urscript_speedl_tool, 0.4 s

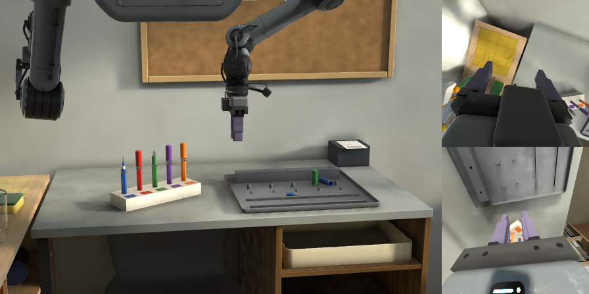R 46 398 1844, -1 100 0, 15 0 -99, 27. L -547 253 1868, -24 90 37, 94 12 30, 94. Base. Camera 579, 0 23 97, 100 0 0

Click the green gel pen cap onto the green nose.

speedl(in_tool([0.257, -0.031, 0.036, 0.00, 0.00, 0.01]), a=5) # right
rq_move(182) # right
speedl(in_tool([0.000, 0.000, 0.000, 0.00, 0.00, 0.00]), a=5) # left
rq_move(0) # left
set_base([0.000, 0.000, 0.000])
